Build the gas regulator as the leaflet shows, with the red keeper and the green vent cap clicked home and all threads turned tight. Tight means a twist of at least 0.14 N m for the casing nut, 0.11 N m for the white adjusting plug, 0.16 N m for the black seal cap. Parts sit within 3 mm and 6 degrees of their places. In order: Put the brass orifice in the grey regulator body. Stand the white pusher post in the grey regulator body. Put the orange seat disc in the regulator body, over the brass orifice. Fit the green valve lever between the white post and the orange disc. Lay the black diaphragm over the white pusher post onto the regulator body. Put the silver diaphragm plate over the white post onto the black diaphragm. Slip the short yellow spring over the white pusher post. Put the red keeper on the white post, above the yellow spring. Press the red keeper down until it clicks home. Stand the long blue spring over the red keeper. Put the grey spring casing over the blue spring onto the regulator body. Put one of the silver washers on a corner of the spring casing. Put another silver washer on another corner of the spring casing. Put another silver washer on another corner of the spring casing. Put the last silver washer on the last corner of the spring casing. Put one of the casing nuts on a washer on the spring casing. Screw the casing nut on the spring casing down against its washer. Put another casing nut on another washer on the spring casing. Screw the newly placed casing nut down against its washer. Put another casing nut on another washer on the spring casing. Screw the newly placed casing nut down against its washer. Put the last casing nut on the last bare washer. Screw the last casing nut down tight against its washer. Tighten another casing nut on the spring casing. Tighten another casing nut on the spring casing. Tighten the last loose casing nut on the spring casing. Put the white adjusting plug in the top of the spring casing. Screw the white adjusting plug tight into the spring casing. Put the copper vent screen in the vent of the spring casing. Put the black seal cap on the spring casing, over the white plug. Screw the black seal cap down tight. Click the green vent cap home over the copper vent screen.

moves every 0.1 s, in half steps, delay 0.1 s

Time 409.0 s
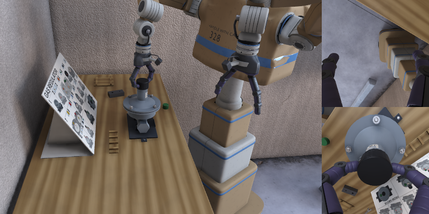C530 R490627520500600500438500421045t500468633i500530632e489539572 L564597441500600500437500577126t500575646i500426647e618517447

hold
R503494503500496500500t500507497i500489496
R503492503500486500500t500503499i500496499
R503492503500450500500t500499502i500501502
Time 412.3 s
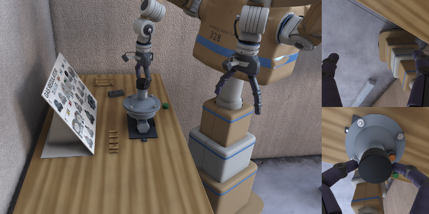C530 R490626520500600500459500591050t500465635i500533634e493530571 L564597441500600500437500577126t500575646i500426647e618517447

Rt500501502i500492496
Rt500513497i500479490
Rt500524492i500469484
Rt500523491i500469484
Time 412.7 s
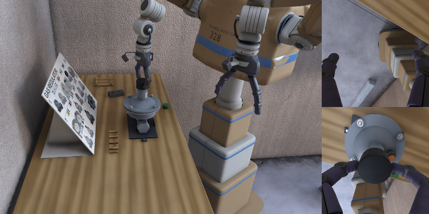C530 R490627521500600500459500591047t500467636i500530633e493530571 L564597441500600500437500577126t500575646i500426647e618517447

R501496502500506500500t500522489i500470481
R501496502500538500500t500521488
R501496502500572500500
R501494502500588500500
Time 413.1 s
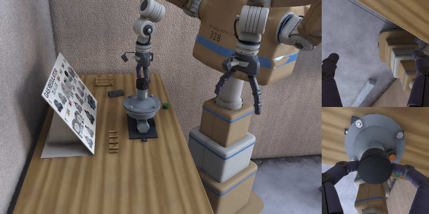C530 R490627520501600500470500595043t500469635i500529632e492531571 L564597441500600500437500577126t500575646i500426647e618517447

R501494502501592502500
R501494502501592502500
R501494502500590500500
R501494502500592500500
